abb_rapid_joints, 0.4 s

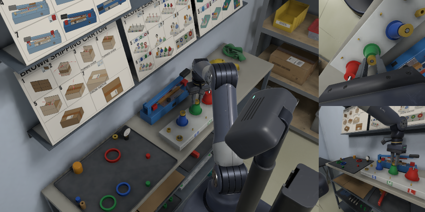R joints 43 48 68 0 64 168, 455 -366 962, 0 0 -100, 51 86 0, 25. Torso joints 541. Base. Camera -157 665 2114, 45 -54 -71, -77 -64 0
MoveAbsJ [42.8,47.9,68.5,0.0,63.5,167.8], vmax, fine, tool0;
g_MoveTo 25.1;
Set_torso [540.6];
Set_base [0.0,0.0,0.0];

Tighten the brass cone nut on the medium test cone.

MoveAbsJ [42.8,48.3,67.9,0.1,64.3,169.2], vmax, fine, tool0;
g_MoveTo 39.1;
Set_base [0.1,-0.1,0.0];
